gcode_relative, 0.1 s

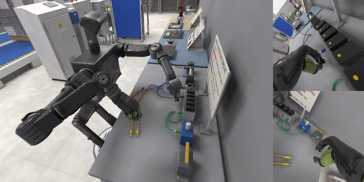R 348 -310 246, 0 0 -100, 100 -7 0, 24, tips 16 27 124, 24 66 125, 6 66 125, -10 40 66, -21 39 59. L 526 75 57, -1 0 -100, -1 -100 0, 9, tips 14 -34 124, 25 -58 126, 6 -58 125, -10 -43 56, -22 -42 51. Base. Camera 542 -733 749, -28 74 -61, 95 30 -8

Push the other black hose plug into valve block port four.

T1 G91 G1 X0.0 Y0.0 Z0.0 A0.0 B0.0 C0.0 S24.4
T2 G91 G1 X2.7 Y0.2 Z0.7 A0.0 B0.8 C6.5 S0.0
